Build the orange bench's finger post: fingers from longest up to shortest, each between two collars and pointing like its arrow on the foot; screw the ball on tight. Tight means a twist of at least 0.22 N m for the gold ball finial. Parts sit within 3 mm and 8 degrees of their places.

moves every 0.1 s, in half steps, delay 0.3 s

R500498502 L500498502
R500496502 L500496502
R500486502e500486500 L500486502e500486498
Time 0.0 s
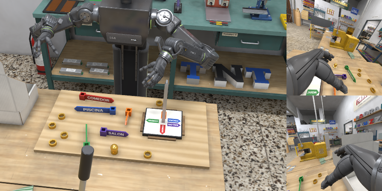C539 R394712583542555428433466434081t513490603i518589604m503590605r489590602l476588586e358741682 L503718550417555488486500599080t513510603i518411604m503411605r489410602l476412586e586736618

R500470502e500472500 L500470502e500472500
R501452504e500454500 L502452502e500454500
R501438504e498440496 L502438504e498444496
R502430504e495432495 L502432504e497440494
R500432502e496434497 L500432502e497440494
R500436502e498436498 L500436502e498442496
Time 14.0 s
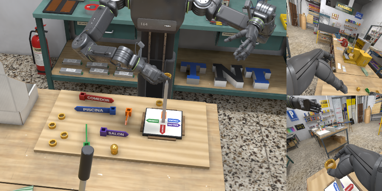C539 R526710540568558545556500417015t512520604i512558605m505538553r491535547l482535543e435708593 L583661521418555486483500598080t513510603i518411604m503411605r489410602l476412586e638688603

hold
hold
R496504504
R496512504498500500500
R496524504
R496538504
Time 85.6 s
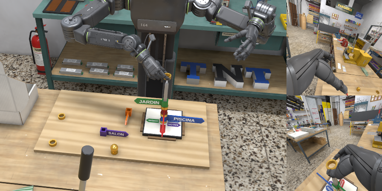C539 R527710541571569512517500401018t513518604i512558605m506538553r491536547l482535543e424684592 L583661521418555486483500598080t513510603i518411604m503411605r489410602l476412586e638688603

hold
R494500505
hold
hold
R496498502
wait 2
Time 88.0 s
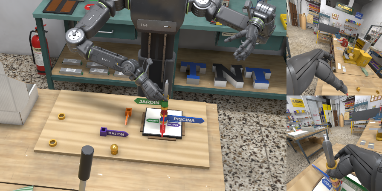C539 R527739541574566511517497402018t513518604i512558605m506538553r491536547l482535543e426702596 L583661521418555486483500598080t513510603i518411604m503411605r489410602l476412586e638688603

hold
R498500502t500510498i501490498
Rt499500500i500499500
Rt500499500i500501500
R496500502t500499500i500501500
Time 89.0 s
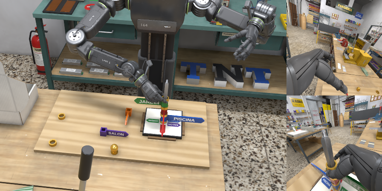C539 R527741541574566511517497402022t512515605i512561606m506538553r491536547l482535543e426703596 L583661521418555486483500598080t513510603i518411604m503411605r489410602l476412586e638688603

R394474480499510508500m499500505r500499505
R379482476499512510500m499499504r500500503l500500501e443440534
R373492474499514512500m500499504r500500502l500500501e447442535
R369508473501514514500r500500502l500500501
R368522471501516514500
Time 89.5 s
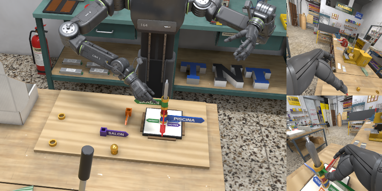C539 R512737538572569508513497401032t512509605i512570606m505538559r492534553l482533547e418696600 L583661521418555486483500599080t513510603i518411604m503411605r489410602l476412586e638688603

R372538470501516514500l500500501
R377550472499516514500r500500501l500500501
R383564473502516516500l500500501
R389574475502516516500l500500501
R395586478502516516500e502512500
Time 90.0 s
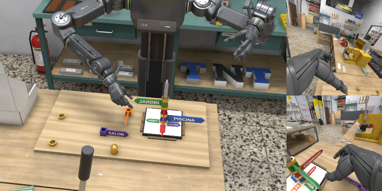C539 R487740531567574501504498400032t512508605i512570606m506537562r492534555l482533548e409687607 L583661521418555486483500598080t513510603i518411604m503411605r489410602l476412586e638688603

R403592477501516514500l501500501
R414592480501516514500
R426588483501514512500
R443572490501512510500
R457554492501508508500
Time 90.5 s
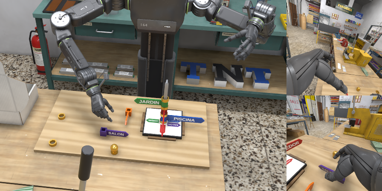C539 R467756526559580496494499400032t512508605i512570606m506537562r492534555l482533549e407688609 L582661521418555486483500598080t513510603i518411604m503411605r489410602l476412586e638688603

R476532496
R488516499
hold
hold
hold
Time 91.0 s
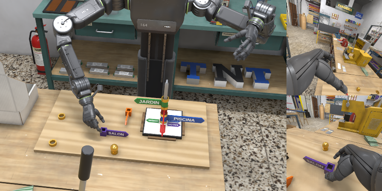C539 R457768524554584493488500401032t512508605i512570606m506537562r492534556l482533550e409693608 L582661521418555486483500598080t513510603i518411604m503411605r489410602l476412586e638688603

hold
hold
hold
R502498504
hold
R502498504
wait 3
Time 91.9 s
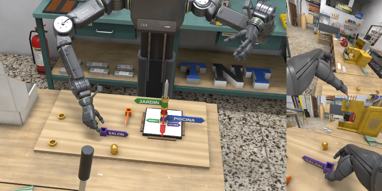C539 R457769524554584493487500401032t512508605i512570606m506537562r492534556l482533550e410693608 L582661521418555486483500598080t513510603i518411604m503411605r489410602l476412586e638688603

R504506504t500505500i500496500
R506516503
R510530501
R510538501t500504500i500494500
R510534501t500504500i500493500
R506526503t500504500i500493500
R504514502500502500500t500504500i500493500
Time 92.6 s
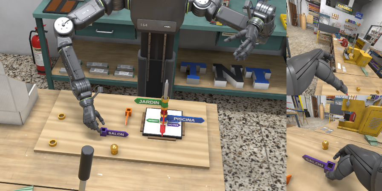C539 R457771524554584493487500401026t512512605i512566606m506537562r492534556l482533550e410695608 L582661521418555486483500598080t513510603i518411604m503411605r489410602l476412586e638688603

Rt500504500i501493500
Rt500504500i501492500
Rt500501500i500496499
Rt501512497i502487496m500500499r500500499l500500499
R500498504t502524493i504478491m500500497r500500497l500500498
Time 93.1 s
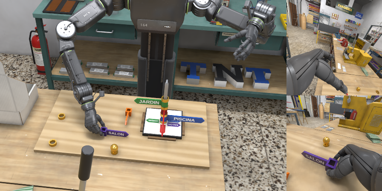C539 R459776523554584493487500401016t513518605i512557606m506537562r492534556l482533550e413698606 L583661521418555486483500598080t513510603i518411604m503411605r489410602l476412586e638688603

R500488504t503531488i505472486
R504474504t503530489m500500497l501500498
R513448507t504530489i503471486m500500497r500500498l501500498
R521424510r500500498
R535396513m500500497r500500498l500500498e474466519
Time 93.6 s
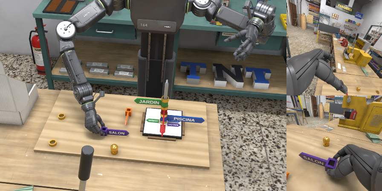C539 R459776523554584493487500401013t512519604i515554606m506537560r492534553l482533548e412698607 L583661521418555486483500598080t513510603i518411604m503411605r489410602l476412586e638688603

R548380515500498498500e476462517
R560368518t505531488m500500498r500500498l500500498e481456508
R568366521500498496500m500500498r500500498
R577368523
R581372526
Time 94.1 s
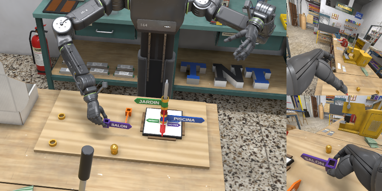C539 R463761524554584493487500401013t512519604i513553605m506537556r492534551l482533545e408695610 L582661521418555486483500598080t513510603i518411604m503411605r489410602l476412586e638688603

R589376527500498498500t505530488m500501498r500501499l500501499
R593380529e513462471
R599386528500498496500
R605392530
R612400533500498496500t503530489r500501499l500501499
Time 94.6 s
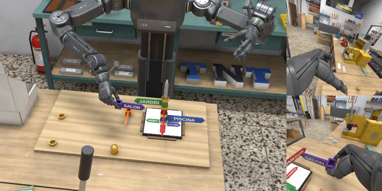C539 R478736528555583493487500401013t513520604i513554606m506537554r492534549l482533544e406688610 L582661521418555486483500598080t513510603i518411604m503411605r489410602l476412586e638688603

R618410534
R624422536e566474431
R630436537500498498500e575476428
R626456538e580482432
R618472536500498496500e578490440
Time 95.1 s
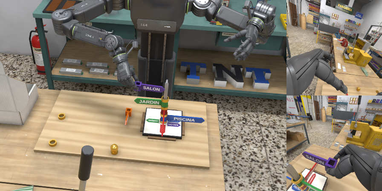C539 R498716534556582493488500401014t514520604i513554606m506538552r492535548l482535543e412682601 L583661521418555486483500598080t513510603i518411604m503411605r489410602l476412586e638688603

R595488529
R571496523
R542500514
hold
R505500506
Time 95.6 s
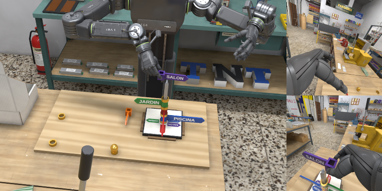C539 R522707540557582494489500401014t514520604i513554606m506538552r492535547l482535542e427678589 L583662521418555486483500598080t513510603i518411604m503411605r489410602l476412586e638688603

hold
hold
hold
hold
hold
R496500502
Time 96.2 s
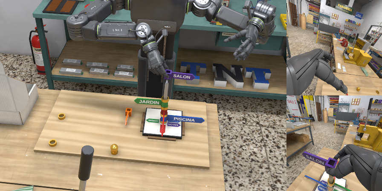C539 R528708541558581494489500401014t514520604i513554606m506538552r492535547l482535542e431679586 L583661521418555486483500598080t513510603i518411604m503411605r489410602l476412586e638688603

R494500503
hold
R496498502
Rt502530488r499501499
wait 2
R498504502498498500500
R496512500498496500500
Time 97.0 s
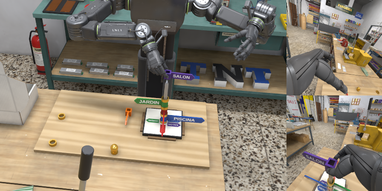C539 R527708541558581494489500401014t514520604i513554606m506538552r492535547l482535542e431679587 L583661521418555486483500598080t513510603i518411604m503411605r489410602l476412586e638688603

R496524500498494500500
R496536500498494500500
R496550500
R496564502
R498580502e503544506
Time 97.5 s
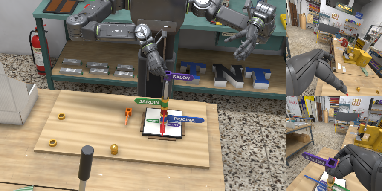C539 R527709541558581494491499400014t513520604i513554606m506538552r491536547l482535542e431680587 L583661521418555486483500598080t513510603i518411604m503411605r489410602l476412586e638688603

R498594502
R498596504
R496588504
R498566504
R498544504
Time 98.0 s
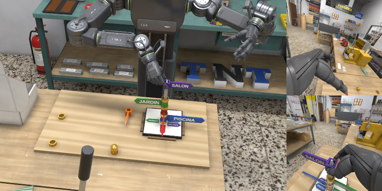C539 R527722541558581495492499400013t513520604i513554606m506538552r491536547l482535542e430687588 L583661521418555486483500598080t513510603i518411604m503411605r489410602l476412586e638688603

hold
hold
hold
hold
R498500502t501523493i504477491
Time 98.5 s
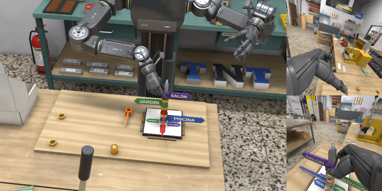C539 R527735541558581495493499400013t513520604i513554606m506538552r491536547l482535542e431695590 L583661521418555486483500598080t513510603i518411604m503411605r489410602l476412586e638688603

Rt500508499i501492498
Rt500499500i500501500
Rt500499500
Rt501499500i500501500
R496500502t500498500i500502500
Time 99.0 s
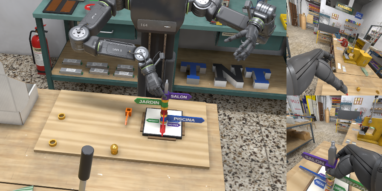C539 R527735541558581495492499400015t513519605i513555606m506538552r491536547l482535542e431696590 L583661521418555486483500598080t513510603i518411604m503411605r489410602l476412586e638688603

R486496503t500495499i500506499m500500502r500499501l500500501
R474492505t500491499i500512499m500499505l501498502
R450488501500506500500t500488500i500515500r500500504l500499503e464484518
R425488497500512498500t500492500i500511500m500500505r500499503l500498505e445482532
R397492490500522496500m499500505r500499506l500499505e434486545
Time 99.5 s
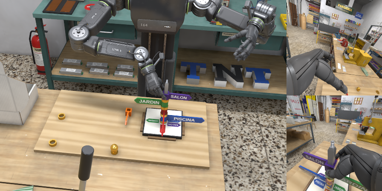C539 R527735541558581495492499400022t513515604i513560605m506538553r491535547l482535543e431696590 L583661521418555486483500598080t513510603i518411604m503411605r489410602l476412586e638688603

R374500484499530494500l500500503e426494560
R359510478497536494500m500499503r500499504l501500501e424500568
R351518473497542494500r500500502l501500501
R348526471497544494500m500500501
R348528469497546494500l500500501
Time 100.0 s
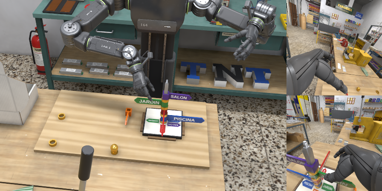C539 R510734539559580488481499402037t513505604i513573605m505537561r491534554l481533549e421693596 L583661521418555486483500599080t513510603i518411604m503411605r489410602l476412586e638688603

R348532467497546494500l500500501e454506563
R350536467497546494500e463506556
R350538467497546494500e471502547
R352542466495548494500
R352544466495548494500
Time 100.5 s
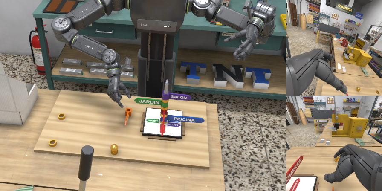C539 R481739532556577470453499412037t513505604i513573605m505537562r491534555l482533550e408695610 L583661521418555486483500598080t513510603i518411604m503411605r489410602l476412586e638688603

R354548466496548496500
R356550466496546496500
R358554466494546497500e503520508
R360556464494548497500e508522501
R362560465494548497500e515526490
